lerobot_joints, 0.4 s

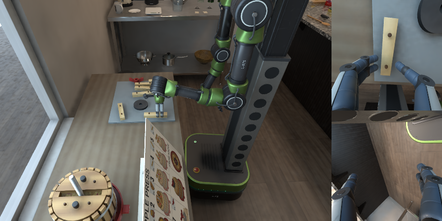R joints -10 -8 28 7 -109 10, -73 -235 588, -75 -13 -64, 65 -7 -75, 126, tips 0 -75 146, 12 74 147, -12 74 147. L joints -1 -9 112 40 -96 103, 407 143 828, 0 0 -100, 9 -100 0, 37, tips 0 27 145, 12 -27 147, -12 -26 147. Torso joints 647. Base. Camera 310 998 1604, 6 -74 -67, -100 -7 0
{"right_j1.pos": -9.7, "right_j2.pos": -8.3, "right_j3.pos": 28.0, "right_j4.pos": 6.7, "right_j5.pos": -109.0, "right_j6.pos": 10.2, "right_grip.pos": 100, "right_thumb_x.pos": 0.0, "right_thumb_y.pos": -74.9, "right_thumb_z.pos": 145.6, "right_index_x.pos": 11.5, "right_index_y.pos": 73.7, "right_index_z.pos": 146.7, "right_middle_x.pos": -11.5, "right_middle_y.pos": 73.7, "right_middle_z.pos": 146.7, "left_j1.pos": -1.3, "left_j2.pos": -9.1, "left_j3.pos": 111.8, "left_j4.pos": 39.9, "left_j5.pos": -95.7, "left_j6.pos": 103.1, "left_grip.pos": 29, "left_thumb_x.pos": 0.0, "left_thumb_y.pos": 27.4, "left_thumb_z.pos": 145.3, "left_index_x.pos": 11.5, "left_index_y.pos": -26.6, "left_index_z.pos": 147.0, "left_middle_x.pos": -11.5, "left_middle_y.pos": -26.0, "left_middle_z.pos": 146.7, "t1.pos": 647.5, "forward.pos": 0.0, "left.pos": 0.0, "turn_left.pos": 0.0}

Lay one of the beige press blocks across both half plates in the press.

{"right_j1.pos": -9.7, "right_j2.pos": -8.3, "right_j3.pos": 27.9, "right_j4.pos": 6.7, "right_j5.pos": -109.0, "right_j6.pos": 10.2, "right_grip.pos": 100, "right_thumb_x.pos": 0.0, "right_thumb_y.pos": -74.8, "right_thumb_z.pos": 145.6, "right_index_x.pos": 11.5, "right_index_y.pos": 73.6, "right_index_z.pos": 146.8, "right_middle_x.pos": -11.5, "right_middle_y.pos": 73.6, "right_middle_z.pos": 146.8, "left_j1.pos": -1.3, "left_j2.pos": -9.4, "left_j3.pos": 109.2, "left_j4.pos": 39.8, "left_j5.pos": -93.4, "left_j6.pos": 101.1, "left_grip.pos": 29, "left_thumb_x.pos": 0.0, "left_thumb_y.pos": 27.6, "left_thumb_z.pos": 145.2, "left_index_x.pos": 11.5, "left_index_y.pos": -26.9, "left_index_z.pos": 147.0, "left_middle_x.pos": -11.5, "left_middle_y.pos": -26.3, "left_middle_z.pos": 146.6, "t1.pos": 647.5, "forward.pos": -0.1, "left.pos": 0.1, "turn_left.pos": 0.0}
